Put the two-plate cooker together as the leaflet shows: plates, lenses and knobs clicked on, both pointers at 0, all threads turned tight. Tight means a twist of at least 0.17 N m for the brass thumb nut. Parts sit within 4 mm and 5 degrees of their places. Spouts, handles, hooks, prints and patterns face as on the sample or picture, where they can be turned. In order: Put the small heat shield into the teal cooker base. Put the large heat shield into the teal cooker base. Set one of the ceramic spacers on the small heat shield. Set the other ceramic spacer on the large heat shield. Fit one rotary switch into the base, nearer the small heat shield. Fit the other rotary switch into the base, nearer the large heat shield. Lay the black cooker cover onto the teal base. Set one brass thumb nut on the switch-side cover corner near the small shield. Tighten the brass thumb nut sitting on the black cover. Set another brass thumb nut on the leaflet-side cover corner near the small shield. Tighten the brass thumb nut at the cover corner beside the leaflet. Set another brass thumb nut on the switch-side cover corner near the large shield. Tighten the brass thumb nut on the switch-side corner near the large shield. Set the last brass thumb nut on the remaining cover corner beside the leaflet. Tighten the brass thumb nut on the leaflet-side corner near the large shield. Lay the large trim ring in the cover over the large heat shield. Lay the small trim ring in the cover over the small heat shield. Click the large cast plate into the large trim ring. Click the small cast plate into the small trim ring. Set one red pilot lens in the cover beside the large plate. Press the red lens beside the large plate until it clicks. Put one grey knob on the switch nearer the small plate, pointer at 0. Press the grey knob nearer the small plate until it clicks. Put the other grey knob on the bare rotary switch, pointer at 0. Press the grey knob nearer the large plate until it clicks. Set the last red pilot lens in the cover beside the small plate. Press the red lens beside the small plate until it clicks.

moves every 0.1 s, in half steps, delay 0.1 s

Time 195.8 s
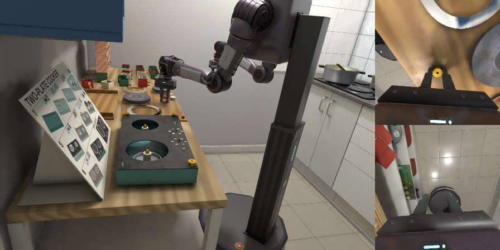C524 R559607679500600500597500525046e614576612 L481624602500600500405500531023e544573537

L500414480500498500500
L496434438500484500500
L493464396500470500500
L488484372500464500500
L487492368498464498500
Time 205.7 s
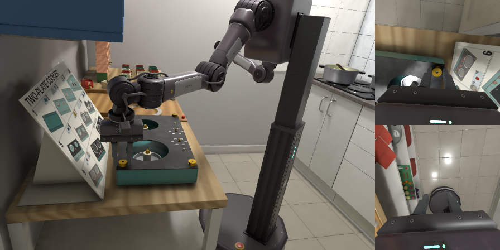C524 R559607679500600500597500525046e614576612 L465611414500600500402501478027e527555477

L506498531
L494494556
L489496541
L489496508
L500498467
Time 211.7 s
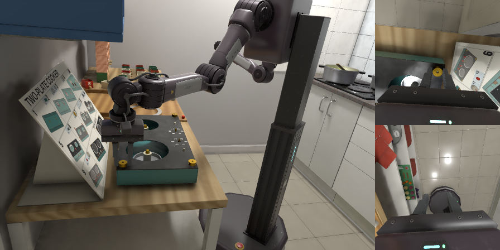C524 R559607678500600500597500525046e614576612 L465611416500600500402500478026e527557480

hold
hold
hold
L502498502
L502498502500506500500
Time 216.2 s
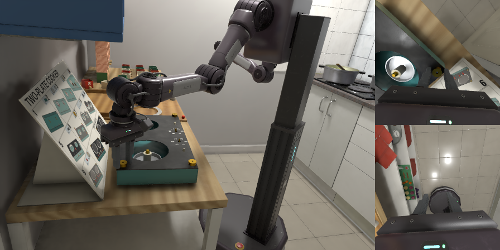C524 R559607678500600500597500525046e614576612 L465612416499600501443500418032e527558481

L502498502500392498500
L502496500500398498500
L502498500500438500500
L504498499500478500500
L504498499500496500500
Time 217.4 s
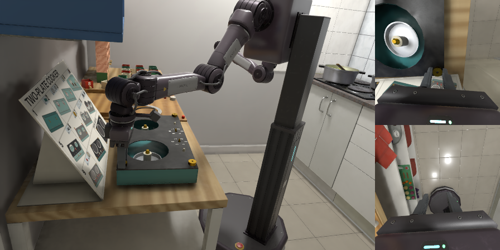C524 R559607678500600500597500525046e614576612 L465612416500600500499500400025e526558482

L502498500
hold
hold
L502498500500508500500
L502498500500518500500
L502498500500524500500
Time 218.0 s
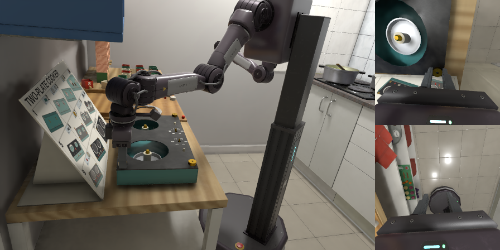C524 R559607678500600500597500525046e614576612 L465612416500600501515501401023e526558482

L502498500500524502500
L504498499500516502500
hold
hold
L504498499498504500512
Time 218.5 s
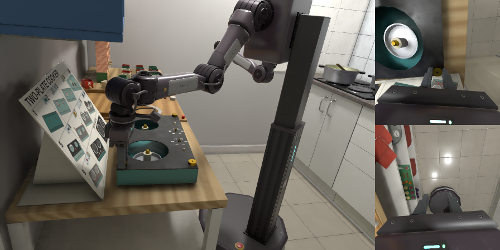C524 R559607678500600500597500525046e614576612 L465612416500600501502501400024e526558482

hold
L504496499
hold
hold
L504498501500502500500
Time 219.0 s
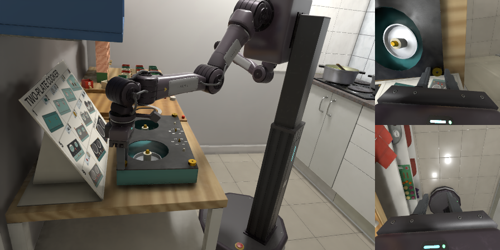C524 R559607678500600500597500525046e614576612 L465611415500600500500500400036e527558482

hold
hold
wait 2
L502476502
L501458504
L498468523500506500500
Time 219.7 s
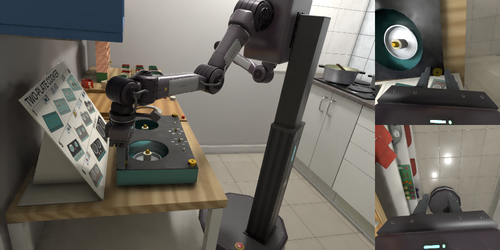C524 R559607678500600500597500525046e614576612 L465610416500600500500500400036e527558482

L495488550500514500500
L489498583500524500500
L483500607500530500500
L481500617500530500500
L482498619500528500500
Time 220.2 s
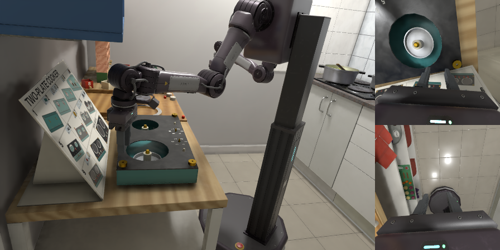C524 R559607678500600500597500525046e614576612 L462606433500600500483500401036e530565491

L482500619502528500500
L482500619502530500500
L482500621502530500500
L482500621500530500500
L482500619500530502500
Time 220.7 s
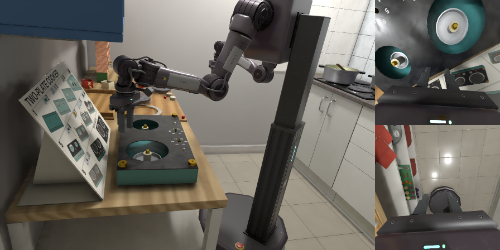C524 R559607678500600500597500525046e614576612 L456606466500600500456500410036e536572505

L482500619502530502500
L482498619502532500500
L482498621500532500500
L482500619500530500500
L482500619502530500500
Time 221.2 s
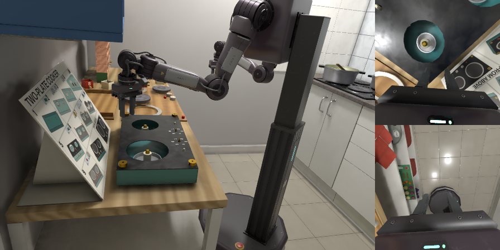C524 R559607678500600500597500525046e614576612 L451606500500600499432500427036e538574514

L480498620502530500500
L482498621500530502500
L482500619500530502500
L481502617502530500500
L484510609502530500500
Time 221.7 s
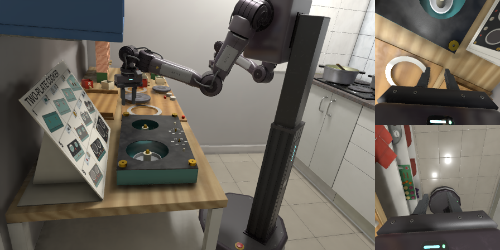C524 R559607678500600500597500525046e614576612 L445607533500600499414500450036e533572522

L487522592500526502500
L492534556500514502500
L498538521
L502526502502500500500
hold
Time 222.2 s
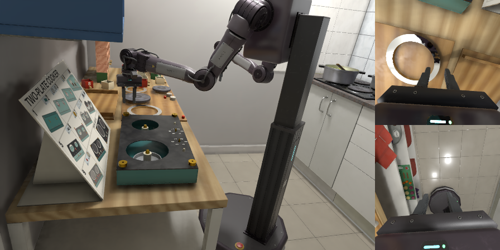C524 R559607679500600500597500525046e614576612 L441614554500600499406500466036e528569528

hold
hold
L502518502
L503538504
L504542501
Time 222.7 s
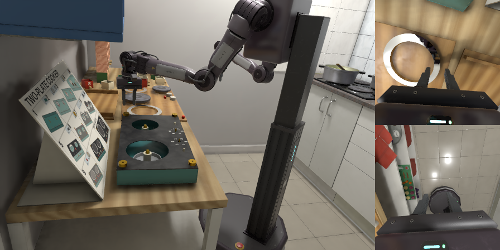C524 R559607678500600500597500525046e614576612 L442617554500600500406500466036e529569528

L502534500
L502520500
hold
hold
L502496500500500500472
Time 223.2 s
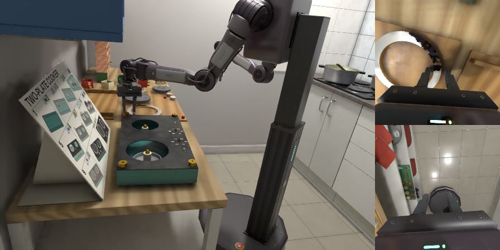C524 R559607678500600500597500525046e614576612 L442625554500600500406500466036e529570528

hold
hold
hold
hold
hold
hold
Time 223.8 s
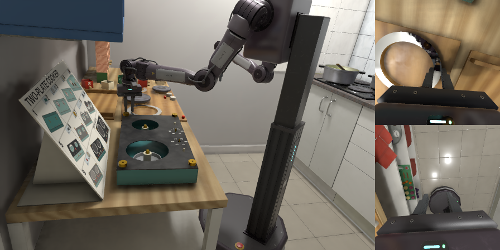C524 R559607678500600500597500525046e614576612 L442625554500600500406500466019e529570528

hold
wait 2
L502474500
L502446500
L504422497
L506410489500500500500
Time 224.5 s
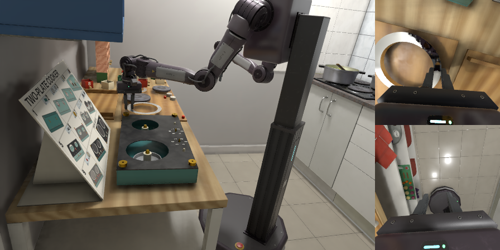C524 R559607678500600500597500525046e614576612 L441619554500600500406500466019e529570528

L513426449
L519454405
L522478380
L525492371
L525500371
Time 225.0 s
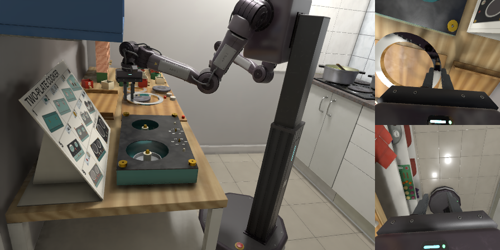C524 R559607678500600500597500525046e614576612 L445603536500600500406500466019e532571525

L523500374
L523498374e508504466
L525498371
L525498371
L525498371
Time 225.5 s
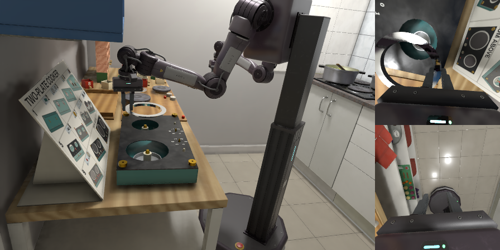C524 R559607678500600500597500525046e614576612 L451603497500600500406500466019e536573516

L523498372
L523498374
L525496373
L525496373
L523498376
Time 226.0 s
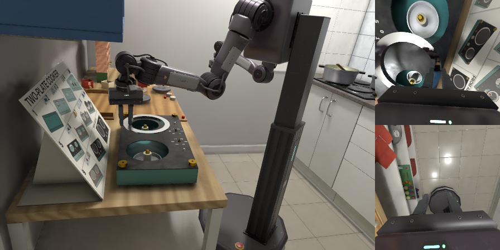C524 R559607678500600500597500525046e614576612 L456604465500600500406500466018e532571508

L521500386
L517510417
L511520451
L506516480
hold
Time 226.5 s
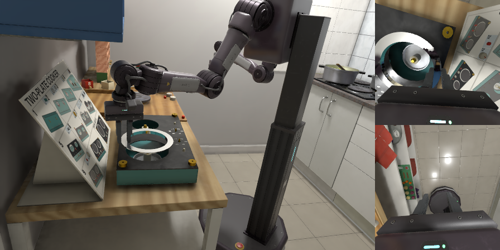C524 R559607678500600500597500525046e614576612 L461606438500600500406500466018e529566495

hold
hold
L501502496499500504500
L498508490498502509500
L501510494
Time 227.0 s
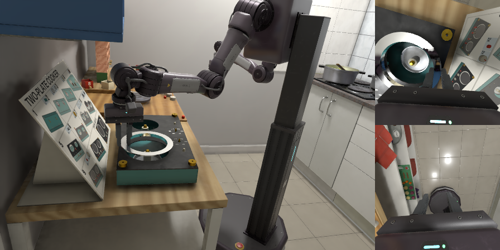C524 R559607678500600500597500525046e614576612 L460608437499600499406498466018e530566495

L502510500500500502500
L505508503
L509506502
L509504502500500498500
L506504501501500496500
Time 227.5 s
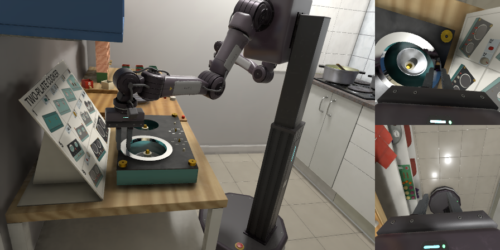C524 R559607678500600500597500525046e614576612 L461611437496600499406496466018e531567495

L504506501503500495500
L504506501503500493500
hold
L504498499
hold
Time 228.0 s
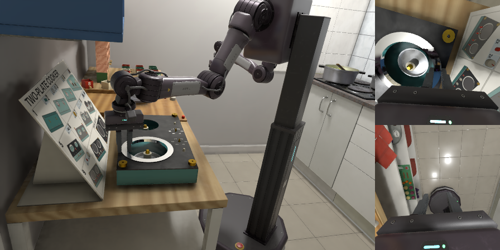C524 R559607678500600500597500525046e614576612 L461613437500600500406500466018e530566494

hold
L502498502500500500513
hold
hold
hold
L504496499
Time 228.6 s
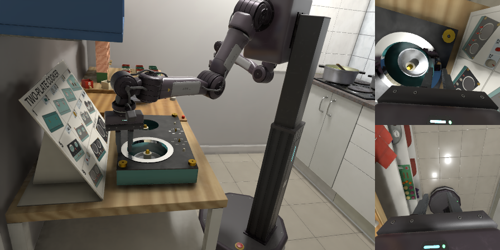C524 R559607678500600500597500525046e614576612 L461613437500600500406500466029e530566494

hold
hold
hold
L502486502
L502474502
L502472502
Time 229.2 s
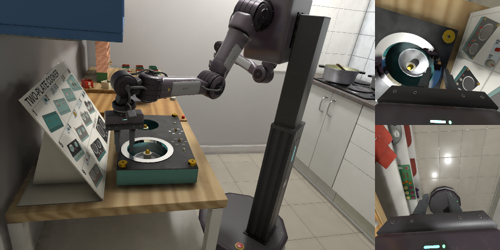C524 R559607678500600500597500525046e614576612 L461612437500600500406501466031e530566494

L502476500
L504486499
hold
L502498502
hold
hold
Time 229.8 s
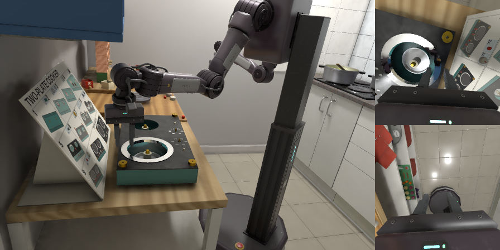C524 R559607678500600500597500525046e614576612 L461607437500600500406501466031e529566494

hold
L529498505
L555498512
L574498517
L583496519
L576498516
